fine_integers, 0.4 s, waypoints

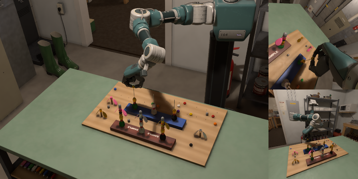R 529 -458 159, -8 2 -100, -18 -98 0, 2, tips 18 34 106, 19 57 108, 6 45 65, -10 41 58, -22 41 52. Base. Camera 1659 -247 1054, -77 -14 -62, -13 99 -6
52909,-45759,15935,-31147,2840,1271,241,1819,3357,10626,1919,5728,10754,648,4467,6469,-1034,4140,5766,-2174,4099,5211,0,0,0

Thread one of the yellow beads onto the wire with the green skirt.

52815,-45794,15175,-30912,2808,1439,31,1838,3564,10452,1927,5372,10563,649,4476,6471,-1004,4122,5790,-2125,4059,5225,2,-5,0
